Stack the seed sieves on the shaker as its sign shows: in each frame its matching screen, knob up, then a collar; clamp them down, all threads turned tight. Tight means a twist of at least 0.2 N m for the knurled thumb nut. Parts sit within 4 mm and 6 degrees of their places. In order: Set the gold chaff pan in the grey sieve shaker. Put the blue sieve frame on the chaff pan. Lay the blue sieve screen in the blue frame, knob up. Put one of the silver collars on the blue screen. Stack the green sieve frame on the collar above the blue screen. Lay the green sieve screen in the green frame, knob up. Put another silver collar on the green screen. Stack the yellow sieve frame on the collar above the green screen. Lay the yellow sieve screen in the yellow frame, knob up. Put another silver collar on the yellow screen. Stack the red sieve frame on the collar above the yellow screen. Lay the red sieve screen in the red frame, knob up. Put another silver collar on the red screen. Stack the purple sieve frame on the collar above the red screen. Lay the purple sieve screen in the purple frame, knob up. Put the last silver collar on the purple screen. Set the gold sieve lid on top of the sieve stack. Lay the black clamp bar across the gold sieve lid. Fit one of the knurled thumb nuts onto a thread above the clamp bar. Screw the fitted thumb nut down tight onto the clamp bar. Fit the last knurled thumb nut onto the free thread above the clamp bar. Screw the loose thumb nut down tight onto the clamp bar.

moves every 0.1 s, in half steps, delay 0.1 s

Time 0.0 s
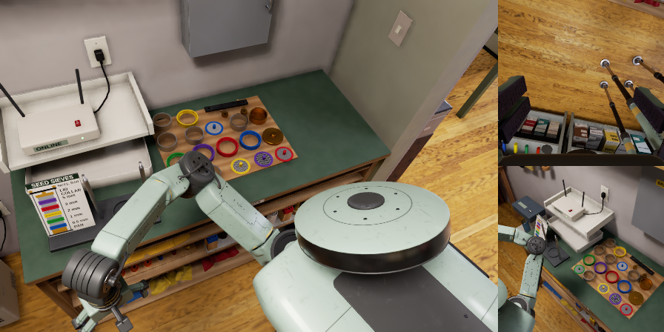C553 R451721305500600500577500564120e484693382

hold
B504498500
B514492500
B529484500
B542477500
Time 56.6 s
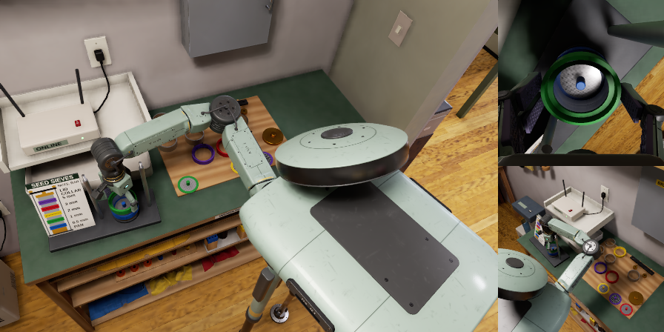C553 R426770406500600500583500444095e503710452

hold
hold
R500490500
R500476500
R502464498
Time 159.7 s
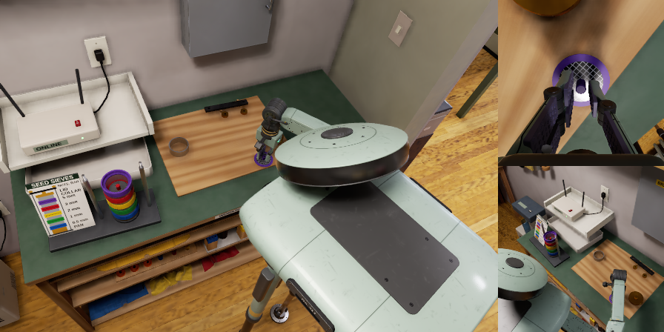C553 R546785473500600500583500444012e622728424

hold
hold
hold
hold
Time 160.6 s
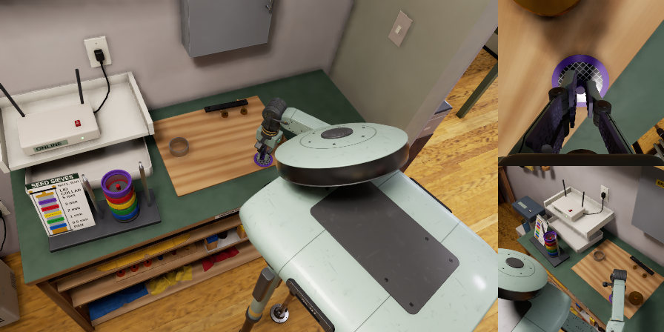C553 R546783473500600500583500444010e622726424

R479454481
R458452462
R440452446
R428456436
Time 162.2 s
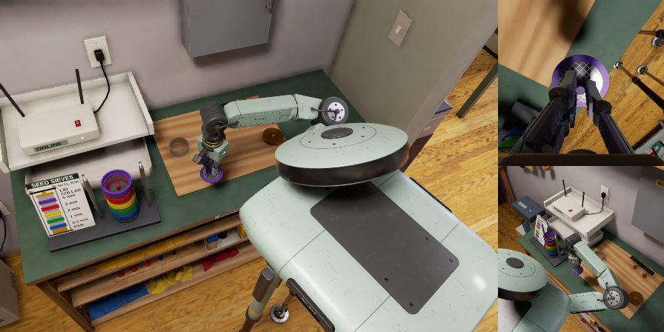C553 R494750427500600501583500444010e581699451

R417462431e377484526
R417464433e372494521
R417464433e374488508
R415466434e369498501
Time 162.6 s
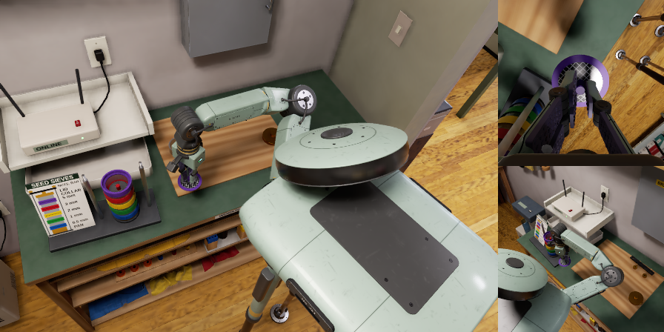C553 R478743413500600501583500444010e555696457

R414466438e377488486
R413468444e382494479
R408466451e385498472
R401470462e394498467
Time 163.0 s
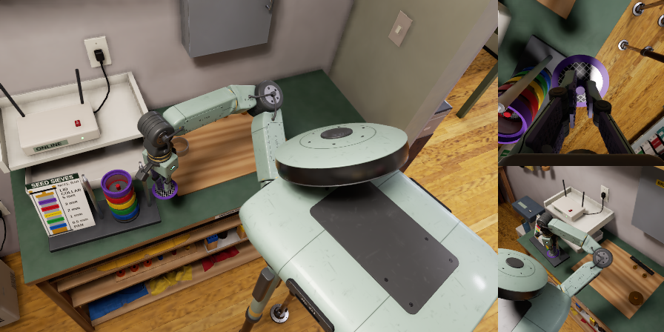C553 R460736400501600500583500444010e529694455

R398476481
R400484507
R407492530
R422500544
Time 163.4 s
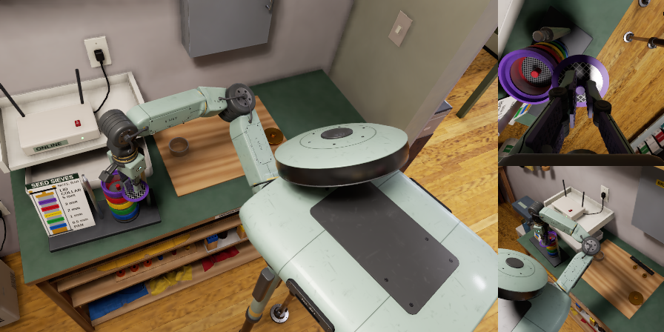C553 R437730396501600500583499444010e507693446

R438506547
R461510536
R477512524
R490508514
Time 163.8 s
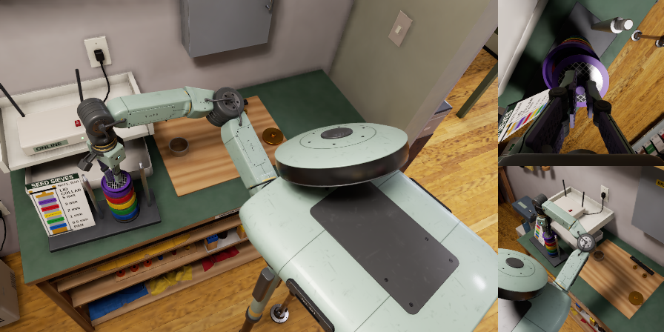C553 R426731404500600500583500444010e502695445

R497504507
hold
hold
R502508502
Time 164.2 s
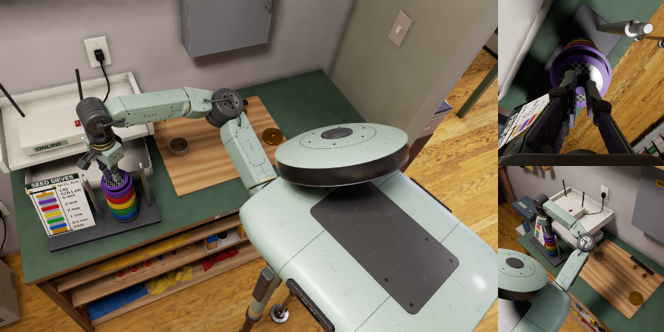C553 R425732405500600500583500444010e502696445

R504516501
R502522502
R500520500
R500518500
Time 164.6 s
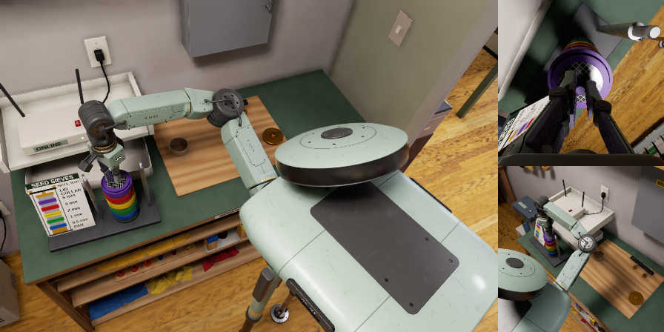C553 R426736405500600500583500444010e503697446

R500514500
hold
R500502500
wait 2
R500502500500500500516
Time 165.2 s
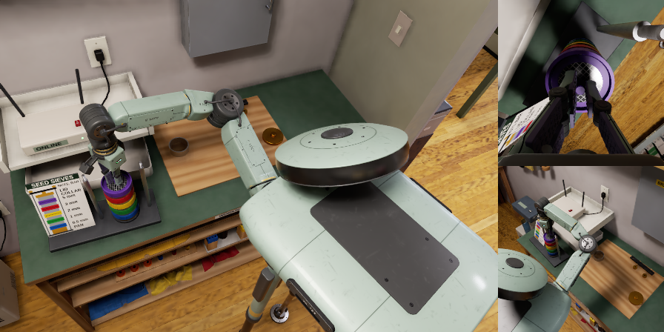C553 R426738405500600500583500444010e503698447

hold
hold
hold
hold
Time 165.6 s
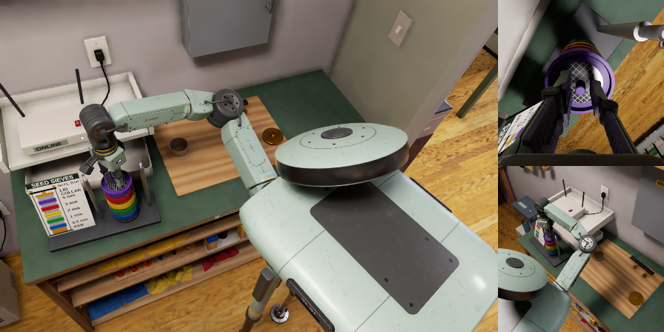C553 R426738405500600500583500444026e503698447

hold
R500490500
R500474500
R503454504
R506438511
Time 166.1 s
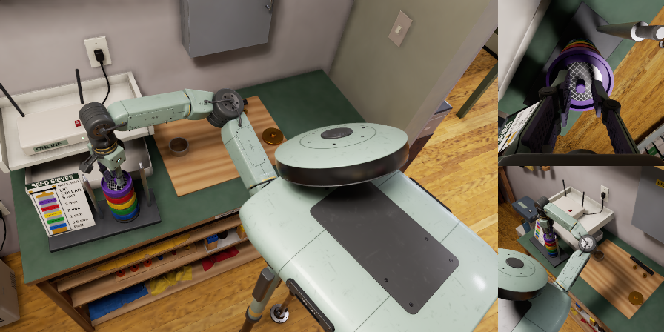C553 R426735405500600500583500444026e503696446

R516430528500500500540
R530426550500502500540
R543434571500502500540
R553446587500502498540
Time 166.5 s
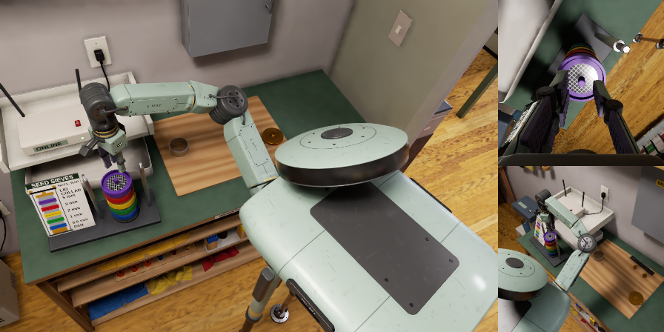C553 R429722410500600500583500444034e507692445

R560466594500500498540
R561482596500500500538
R563496596
R563506596
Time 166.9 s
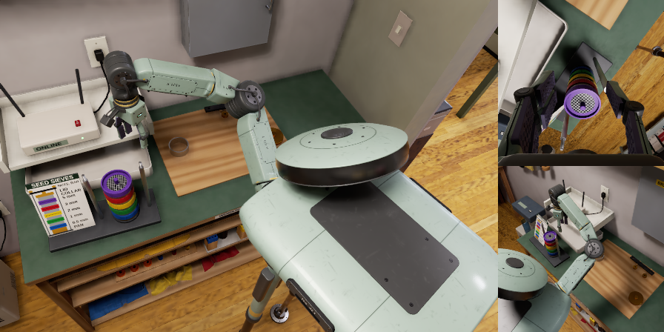C553 R440714429499600500582500443068e520691451

R560516594
R561526596502498498500
R558536595e569518518
R554546591500498500500e570510512
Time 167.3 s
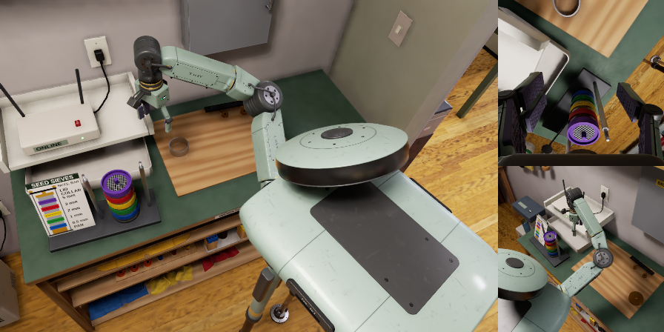C553 R455718451500600500583500444088e537697457

R547562584500496500500
R535578574
R523594563502496498500e539536515
R512602551502494500500e534526509
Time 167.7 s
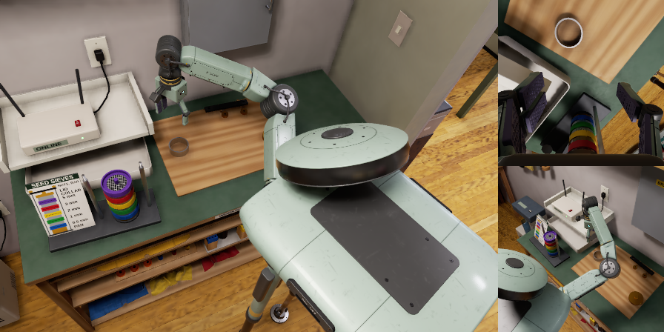C553 R463731468500600499584500445088e548703461

R504604538502494500500e524534511
R498610531500494500500e514548514
R494612527500494500500
R491614524500494500500
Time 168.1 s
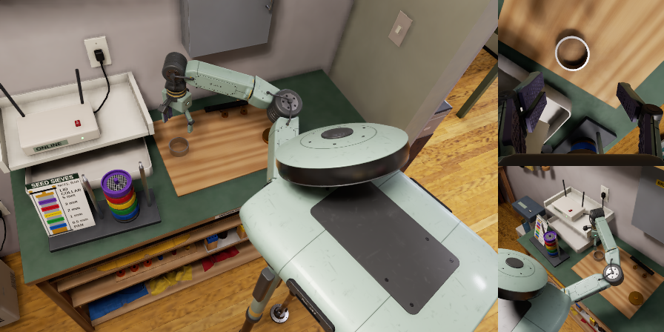C553 R464754475500600500586500449088e551712463

R490600518
R492590511500496502500
R493568507
R497546505
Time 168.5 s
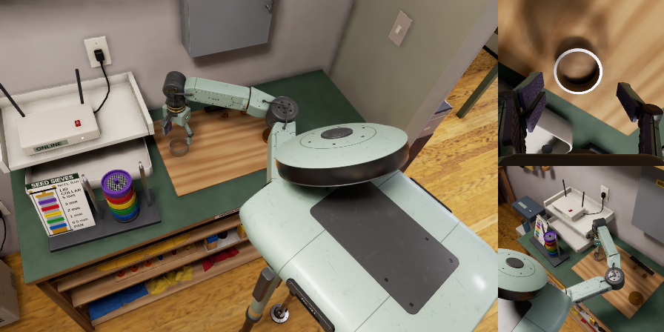C553 R462774479500600499588500452088e551721465

R498528502
hold
hold
R500500500
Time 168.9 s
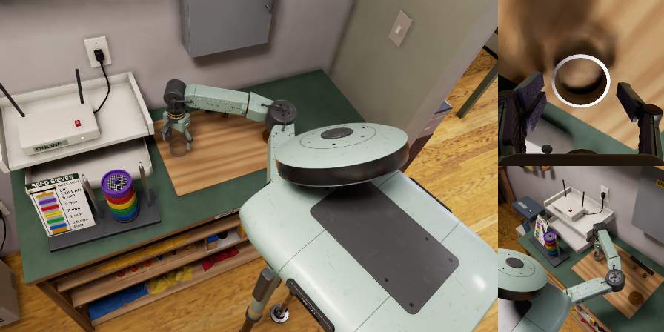C553 R462779479500600500588500452088e551723465

hold
R500508500500498500500
R500522500
R500532500
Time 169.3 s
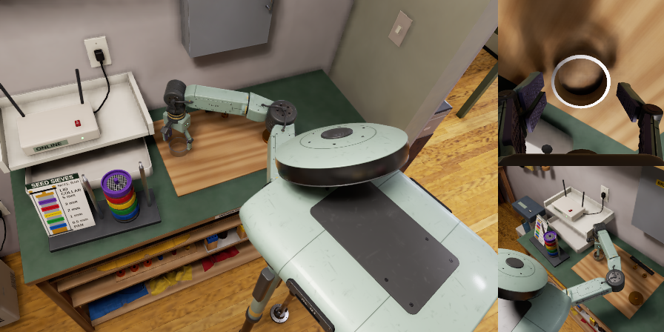C553 R462780479500600500588500453088e551723465

R500532500
R500520500
R500510500
hold
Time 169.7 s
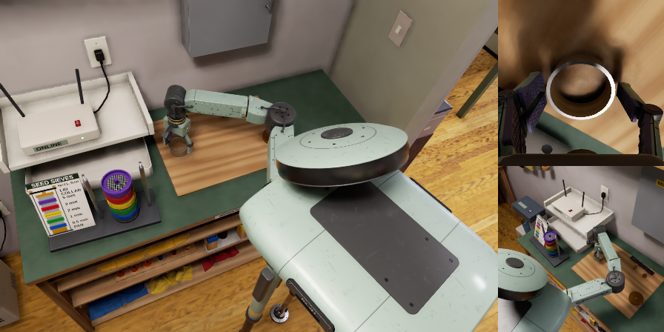C553 R462785479500600500588500453088e552726466

hold
R500500500500500500482
hold
hold
hold
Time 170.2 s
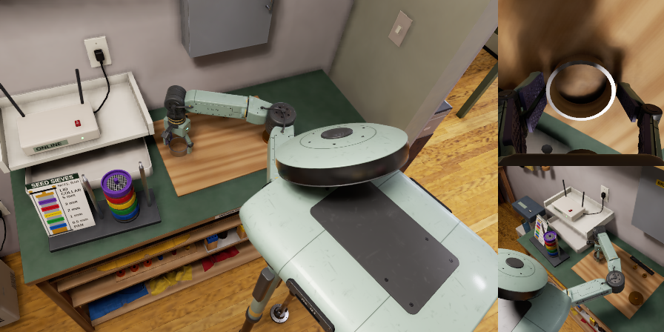C553 R462785479500600500588500453085e552726466

hold
hold
hold
hold
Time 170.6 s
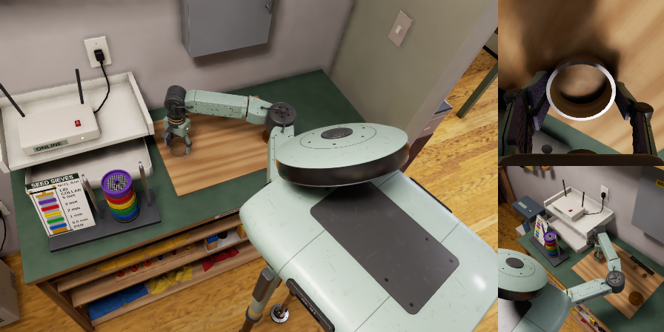C553 R462785479500600500588500453076e552726466

hold
hold
R500484500
R500468498
R503454490
